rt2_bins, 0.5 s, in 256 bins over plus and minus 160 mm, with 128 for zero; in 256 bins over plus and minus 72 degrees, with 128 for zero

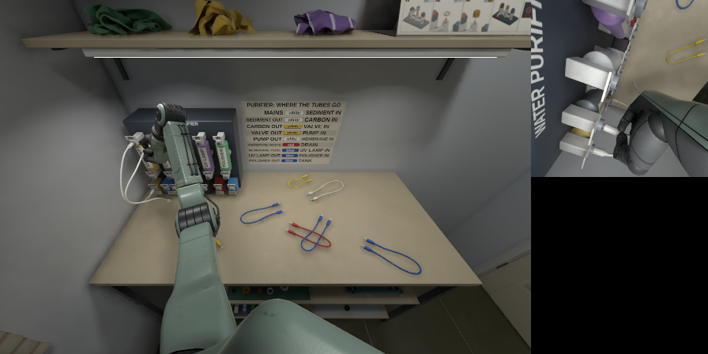R 769 -402 345, 97 17 -20, -21 4 -98, 0, tips 19 48 128, 25 66 131, 8 53 79, -13 50 70. Base. Head -63 43. Camera 62 -64 759, 33 -66 -68, -89 -45 0

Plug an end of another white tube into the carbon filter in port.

0 125 126 128 128 128 128 255 128 130 126 129 126 126 128 129 127 128 128 127 128 128 128 128 128
